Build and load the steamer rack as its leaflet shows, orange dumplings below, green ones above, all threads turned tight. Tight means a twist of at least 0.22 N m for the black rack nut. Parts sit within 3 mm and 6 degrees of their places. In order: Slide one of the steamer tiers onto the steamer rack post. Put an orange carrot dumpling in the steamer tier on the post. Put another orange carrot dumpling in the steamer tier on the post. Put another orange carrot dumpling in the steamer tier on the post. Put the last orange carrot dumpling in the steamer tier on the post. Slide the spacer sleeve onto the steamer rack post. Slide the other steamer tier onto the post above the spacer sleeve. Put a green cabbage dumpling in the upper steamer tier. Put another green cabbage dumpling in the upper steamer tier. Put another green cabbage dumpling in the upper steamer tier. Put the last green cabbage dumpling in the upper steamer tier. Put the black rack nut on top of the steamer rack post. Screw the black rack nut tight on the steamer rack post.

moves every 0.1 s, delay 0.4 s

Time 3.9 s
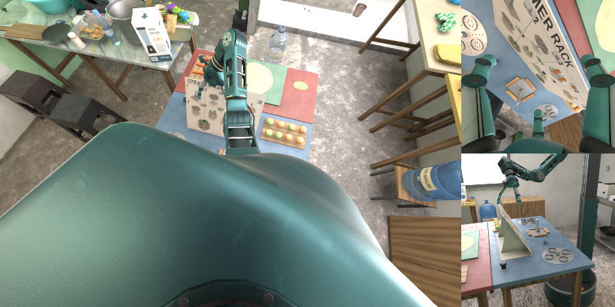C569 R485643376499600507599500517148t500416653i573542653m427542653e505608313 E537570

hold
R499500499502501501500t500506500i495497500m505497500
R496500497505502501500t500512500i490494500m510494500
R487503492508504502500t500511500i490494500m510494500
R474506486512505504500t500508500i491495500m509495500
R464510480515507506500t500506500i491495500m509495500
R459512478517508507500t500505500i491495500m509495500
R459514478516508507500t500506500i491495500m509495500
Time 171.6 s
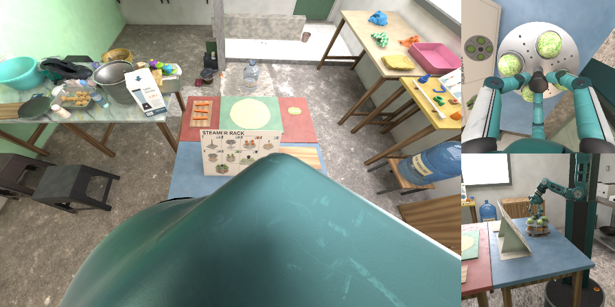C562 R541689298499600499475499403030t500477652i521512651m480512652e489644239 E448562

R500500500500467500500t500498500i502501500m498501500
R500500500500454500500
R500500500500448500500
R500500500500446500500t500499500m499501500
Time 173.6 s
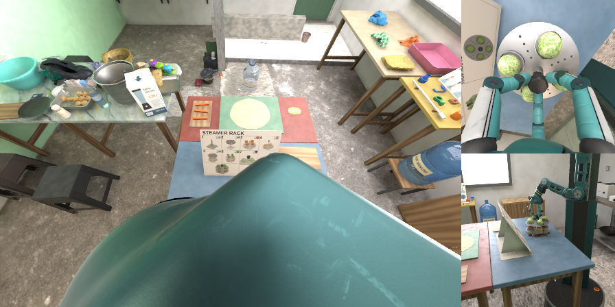C562 R541690298499600499484499401029t500477651i520512652m480512652e489644239 E448562

R499500500500467500500t500498500i501501500m498501500
R500500500500455500500
R501500500500449500500
R501500500500446500500
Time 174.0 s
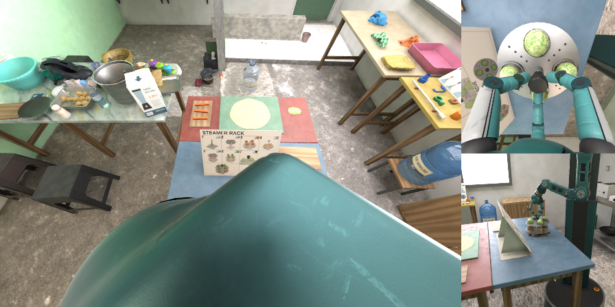C562 R541689298500600500450500413032t500476652i521512652m479512652e486644237 E448562

R501500501500447500500
R501500501500450500500
R500500500500457501500t500501501i498499501m502499501
R500500500500475501500t500501500i497499499m503498499
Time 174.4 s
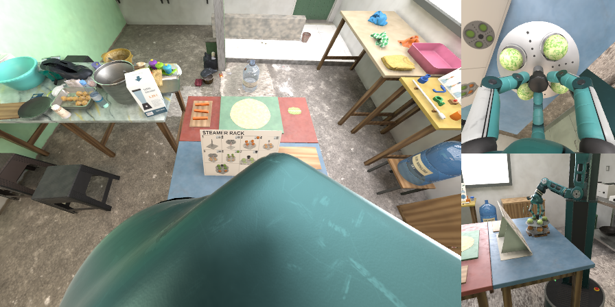C562 R541689298500600500513500401035t500474652i523513652m477513652e491644241 E448562

R500500500500494501500t500510496i486492494m514492494
R500500500499516500500t500518492i477487487m523487487
R500499500499533500500
R500499500500546500500t500514494i480488489m520488489
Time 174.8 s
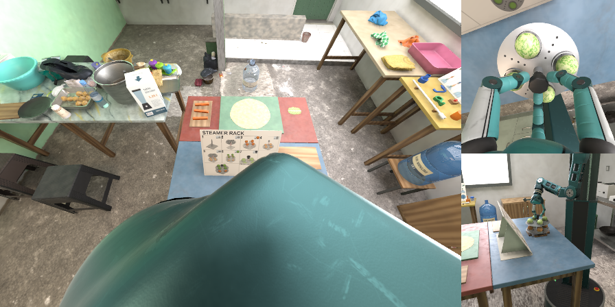C562 R541689298500600500572500430034t500475652i522513653m478513653e500643247 E448562

R500499499500551500500
R499499499500554499500i481489490m519489490
R499499499500554499500t500513494
R499499499500550499500
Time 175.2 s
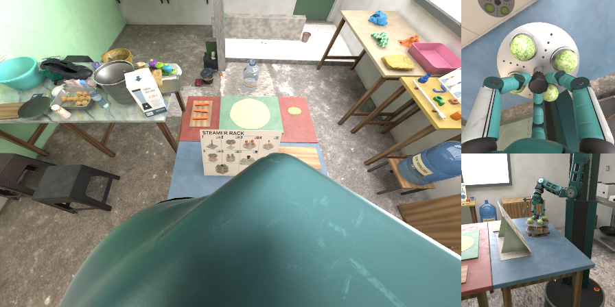C562 R541690298499600499549500413029t500478651i520511651m480512652e498643246 E448562

R499499500500542499500t500512495i482490491m518490491
R499499500501526499500
hold
hold
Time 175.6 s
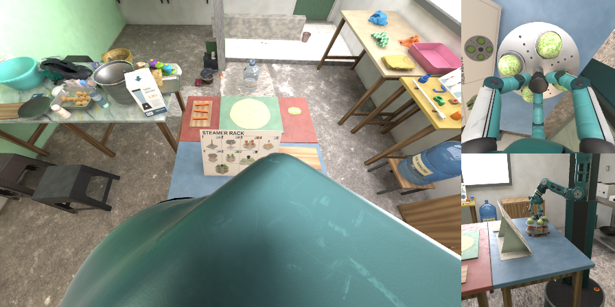C562 R541690298499600500475499403029t500478651i520511651m480512652e489644239 E448562

hold
Rt500506498i491495496m509495496
R500499500499497500500t500499500i499500500m501500500
R499499500499483500500i501500500m499500500
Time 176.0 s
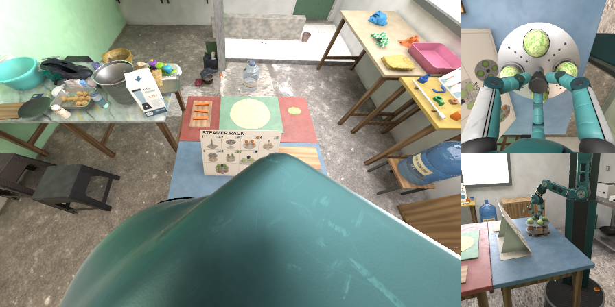C562 R541690298500600501446501416029t500478651i520512652m480512652e486644236 E448562

R499500500500467500500t500499500i501501500m499501500
R500500500500455501500t500499500m499501500
R501500500500449501500
R501500500500446500500i500500499
R501500500500446500500
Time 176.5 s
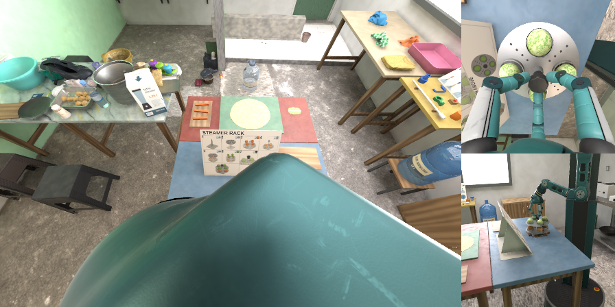C562 R541689298500600500461500408033t500475652i522513652m479512652e487644237 E448562

R501500501500450500500
R500500501500458501500t500501501i499499501m502499501
R500500500500475501500t500503501i498499501m503499500
R500500500500494501500t500500501i500500501m501500500
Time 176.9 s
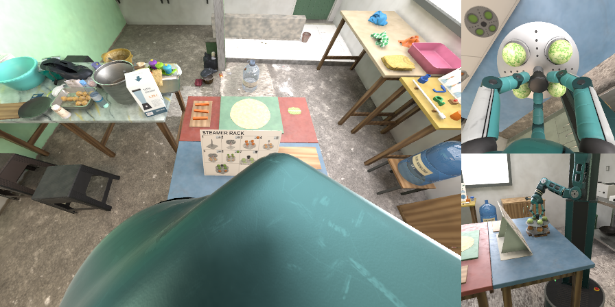C562 R541689298500600500533500406034t500475652i523513652m478513652e493644242 E448562

R500500500500516500500t500507497i490494496m511493495
R500500500499533500500t500513493i482490490m519489489
R500500499500545500500t500511494i485491492m517490491
R500500499500551500500t500507497i490494495m512493494
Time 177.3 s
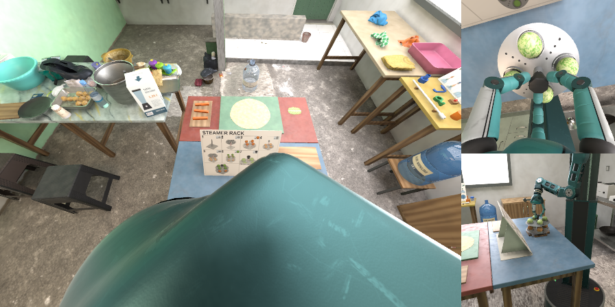C562 R541689298500600500573500432033t500476653i522513653m478513653e501643248 E448562

R500499499500554499500t500509496i488493494m514492493
R499499500500554499500t500512495i485491492m517490491
R499499500500550499500i484490491m518489490
R500499500501542499500t500510496i487493494m514492493
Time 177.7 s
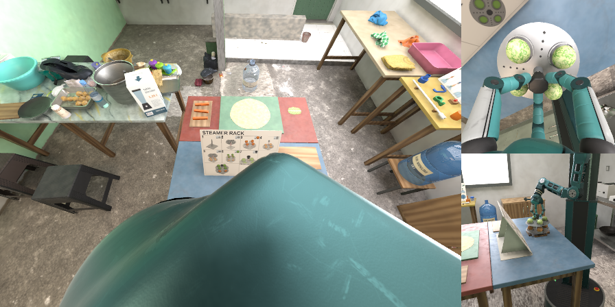C562 R541690298499600500541500409029t500478651i520512651m480512652e496644244 E448562

R500499500501526499500t500503499i496497498m505497498
R499499500500507499500t500499500i501500500m499500500
R499499500499484500500t500498500i501501500m499501500
R500500500500467500500t500498500i501501500m498501500
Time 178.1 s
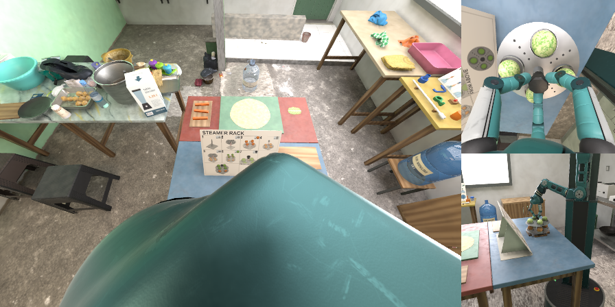C562 R541690298499600500460499408029t500478651i520512651m480512652e488644238 E448562

R500500500500455500500
R500500500500449500500
R501500500500446500500
R501500500500446501500
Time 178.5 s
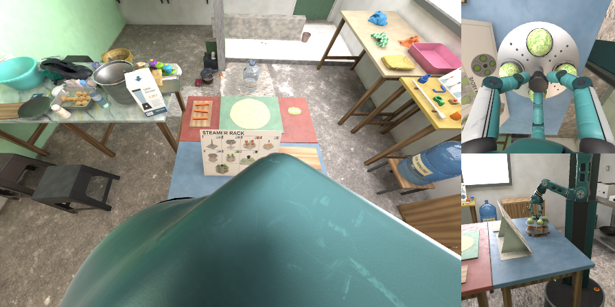C562 R541689298500600500461500408034t500475652i522513652m478512652e487644237 E448562

R501500500500450501500
R501500500500458501500t500501501i499499501m502499501
R500500500500475500500t500501500i498499499m503498499
R500500500499494500500t500510496i487492494m514492494
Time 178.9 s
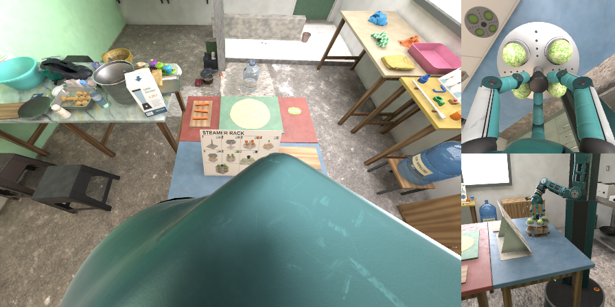C562 R541690298501600500532500405035t500474652i523513652m477513652e493644242 E448562

R500500500499516500500t500517493i478488489m522487488
R500499500500533500500t500512495i484491493m517490492
R500499500500545500500
R499499500500551500500m516491492
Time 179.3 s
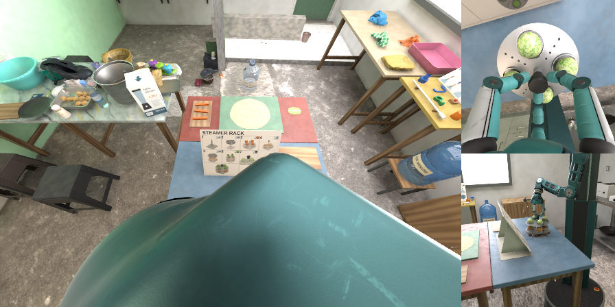C562 R541690298500600501573500432033t500475652i521512652m478513652e501643247 E448562

R499499500500554500500t500512495i484491492m517490491
R499499500501553499500t500513494i482490491m519489490
R499499500500550499500t500514494i482489490
R499499500500542499500t500510496i486492493m515492493
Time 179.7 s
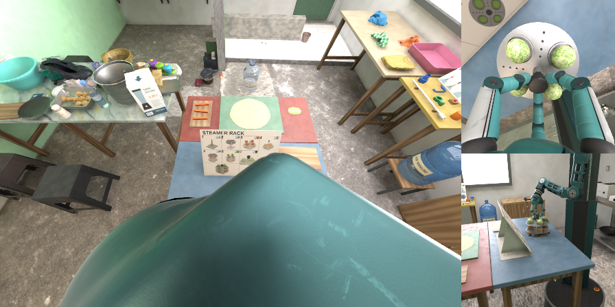C562 R541690298500600499532499405029t500477651i520511651m480512652e496644244 E448562

R500499500501526499500t500504499i495497498m505497498
R500499500501507500500t500499500i501500500m499500500
R499500500500484500500t500499500m499501500
R499500500499467500500t500498500i501501500m499501500
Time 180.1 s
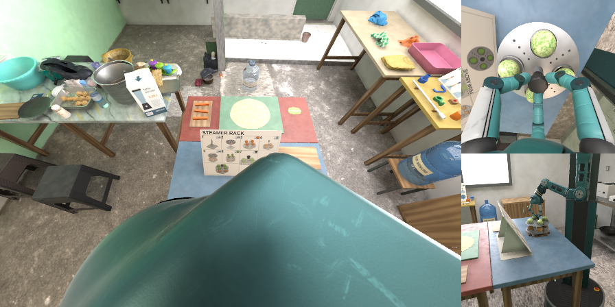C562 R541690298499600499460499408029t500477651i520511651m480512652e488644238 E448562

R500500500499455500500
R501500500500448500500
R501500500500446500500t500500499
R500500501500447500500
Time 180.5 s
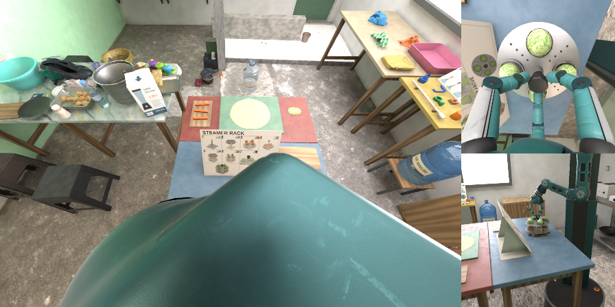C562 R541689298500600500455500411033t500475652i522512652m478512652e487644237 E448562

R500500501500450501500t500501500
R500500500500457501500t500500501i501501500m502499500
R501500500500475501500t500502501
R500500500500494501500t500500501i498499500m503499499
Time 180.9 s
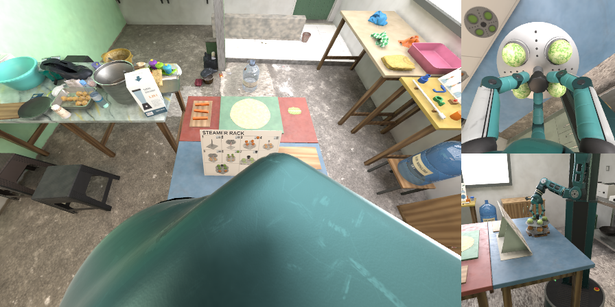C562 R541689298501600500532500405035t500474651i522513652m478513652e493644242 E448562

R500500500500516500500t500507497i488493496m512493495
R500500500499533500500t500514493i480489490m520488489
R500500500499546500500t500510495i485491493m516491492
R500500500500552500500t500510495i485491492m517490491
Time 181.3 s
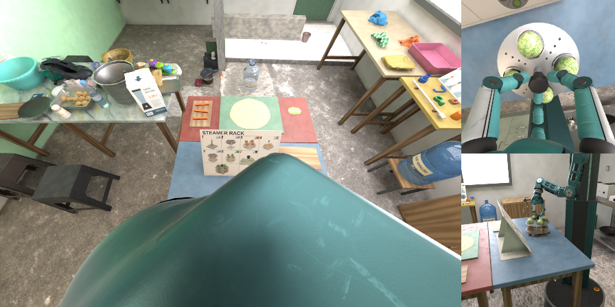C562 R541690298500600500573500432034t500475652i523513652m478513653e501643248 E448562

R499499499501554499500t500512495i483490491m519489490
R499499499500553499500t500513494i481489489m521488488
R499499500500549499500
R499499500500542499500t500510496i485491493m516491492
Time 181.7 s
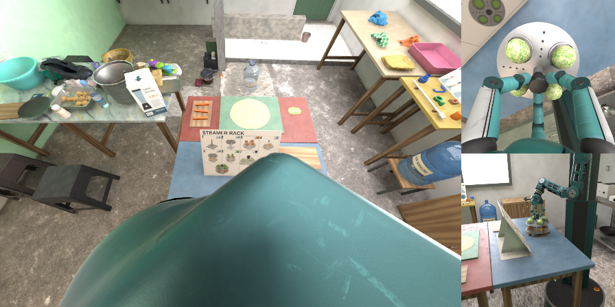C562 R541690298499600499532499405029t500477651i520511651m480512652e496644244 E448562

R499499500501526499500t500503499i495497498m506497498
R499499500501507499500t500499500i501500500m499500500
R499500500500485500500t500499500m499501500
R500500500499467500500t500499500i501501500m499501500
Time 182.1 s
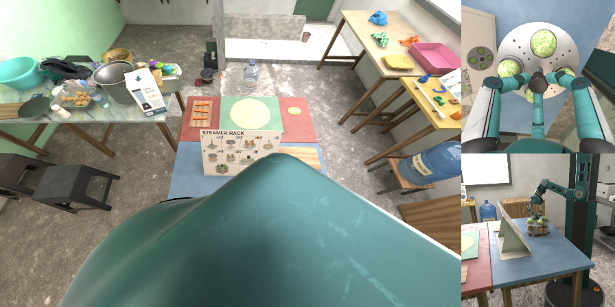C562 R541690298499600499460499408029t500477651i520511651m480512652e488644238 E448562

R500500500500455500500
R500500500500449500500
R501500500500446500500
R501500501500446500500
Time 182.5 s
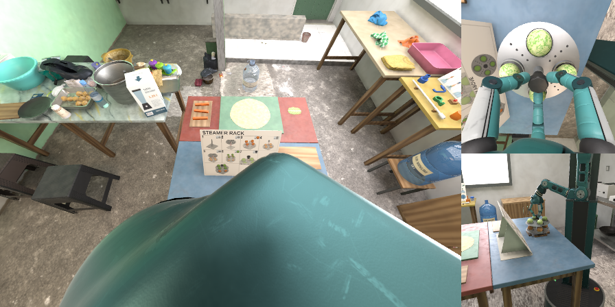C562 R541690298500600500455500411033t500475651i522512652m479512652e487644237 E448562

R501500501500451501500
R500500500500457501500t500500501i499499501m502499500
R501500500500474501500t500502500i496498499m505497498
R500500500500494500500t500512495i483490492m518490491
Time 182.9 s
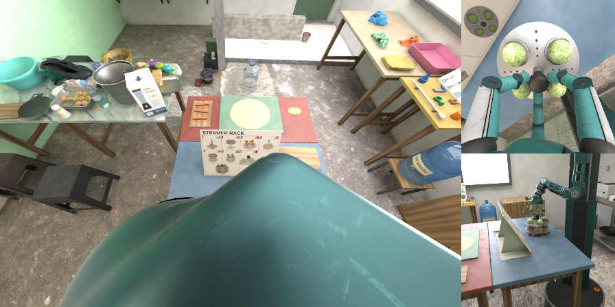C562 R541690298501600500532500405034t500475651i523513652m478513652e493644242 E448562

R500500500499516500500t500521490i473485484m528484483
R500499500499533500500t500517492i477487486m525486485
R500499500500546500500t500510496i484491492m517490491
R500499500500552500500t500509496i486492493m516491492
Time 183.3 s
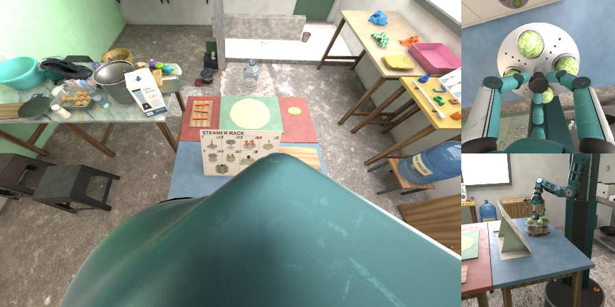C562 R541690298500600500574501432032t500476652i521512652m479512652e501643248 E448562

R500499500500554499500t500511496i484491492m518490491
R500499499500553499500t500512494i482490490m519489489
R500499499500549499500t500514494i480489489m521488488
R500499500500542499500t500513494i481489490m520488489
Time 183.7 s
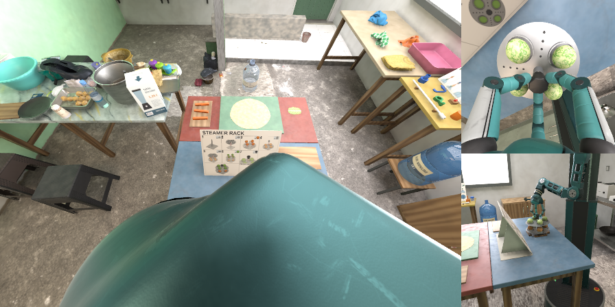C562 R541690298499600500531500405029t500478651i520512651m480512651e496644244 E448562

R500499500501526499500
hold
Rt500510496i485491492m517490491
Rt500507497i488493494m513492493
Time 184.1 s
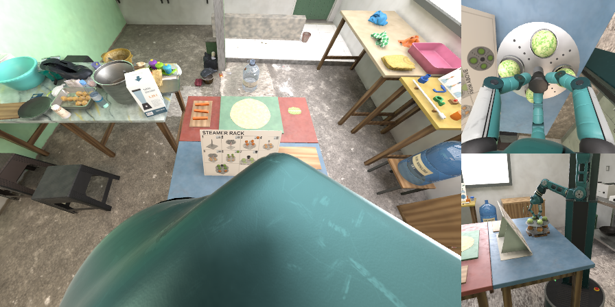C562 R541690298499600500467499406029t500478651i520512651m480511652e488644238 E448562

hold
hold
Rt500508497m514492493
R500498500
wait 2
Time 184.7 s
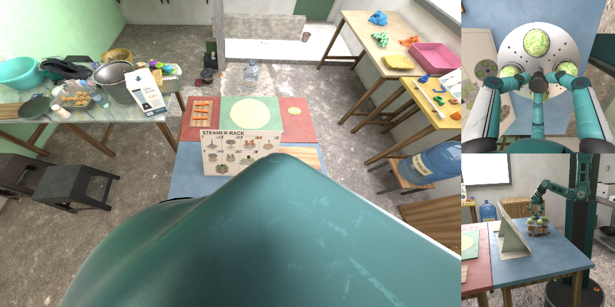C562 R541690298500600501447500415029t500477651i520512651m480512652e486644236 E448562

Rt500506497i490495495m511494495
R500499500500497500500t500502500i497498499m504498499
R500499500499483500500t500499500i501500500m499500500
R500499499499467500500t500499500
R500500499500455500500t500498500i501501500m499501500
R500500500500449501500
R501500500500446501500m499500500
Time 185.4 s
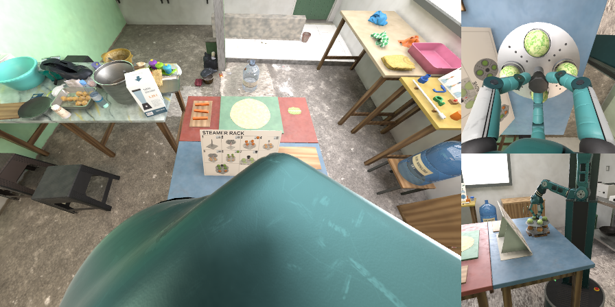C562 R541690298500600500450500413031t500476652i521512652m479512652e486644236 E448562

R501500500500447500500
R501500500500450500500m499501500
R500500500500457501500t500501501i499499501m502499501
R500500500500475501500t500503499i496497498m505497498
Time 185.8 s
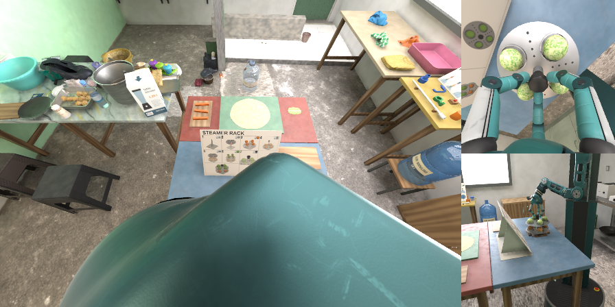C562 R541689298500600500513500401034t500474652i522513652m478513652e491644240 E448562

R500500500499494501500t500513495i483490492m518490491
R500500500499515500500t500520491i476486486m525485485
R500500500500532500500t500513494i483490491m519489490
R500499500500544500500t500511495i485491492m517490491
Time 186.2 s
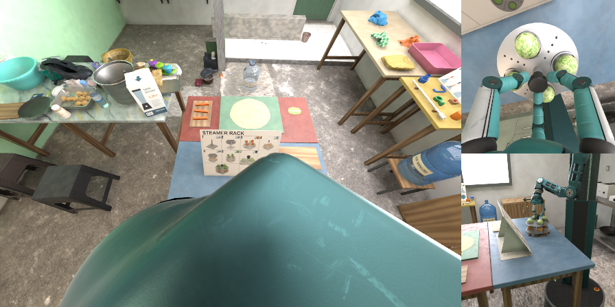C562 R541689298500600501572500430034t500475652i522513652m478513653e500643247 E448562

R500499500500549500500i486492493m516491492
R500500500500551499500i485492493
R500500500500551499500t500512495i484491492m518490491
R500499500500548499500t500514494i482490490m520489489
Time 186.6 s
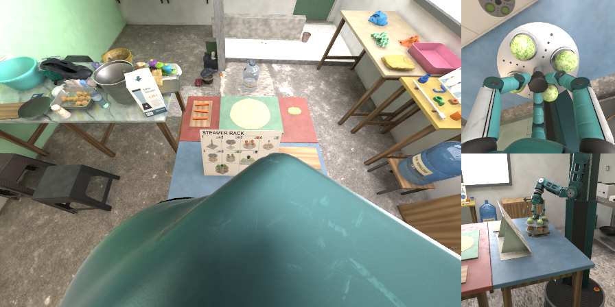C562 R541690298499600500550500413029t500477651i519511651m480512652e498643246 E448562

R500499500500541500500t500511495i485492493m516491492
R500499500501524500500t500504499i495497498m506497498
R500499500501506500500t500499500i501500500m499500500
R500500500500485500500t500499500m499501500
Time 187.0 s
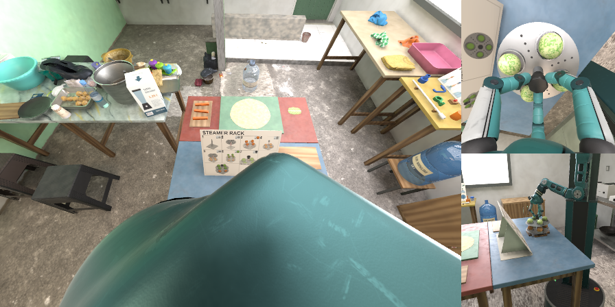C562 R542690298500600500479499402029t500477651i520511651m480512652e490644239 E448562

R500500500499468500500t500498500i501501500m499501500
R500500500500457500500
R500501500500451500500
R500500500500448500500
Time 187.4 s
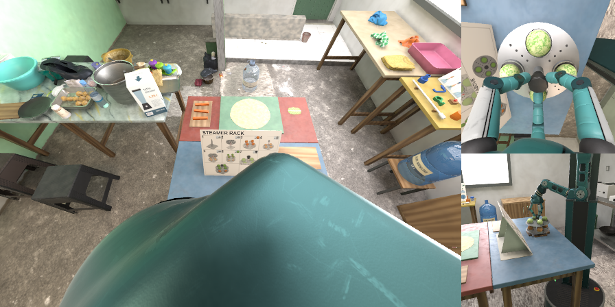C562 R541689298500600500455500411032t500476652i521512652m478512652e487644237 E448562

R500500500500448500500
R501500501500453501500
R500500501500459501500t500501501i499500501m502499500
R500499500500476501500t500503499i496498499m505497498
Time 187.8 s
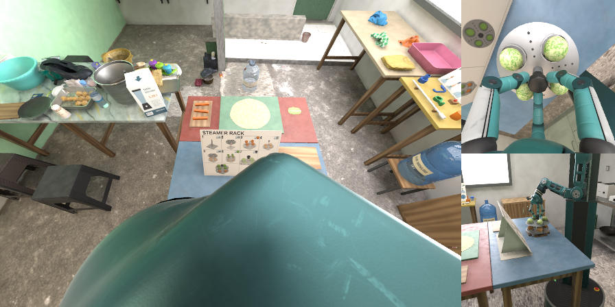C562 R541690298500600500516500401034t500474652i522513652m478513652e491644241 E448562

R500500500500494500500t500512495i484491493m517490492
R501500500500515500500t500518491i476486486m525486485
R500500500500532500500t500512495i484491492m518489491
R500499500500544500500t500511496m516490492
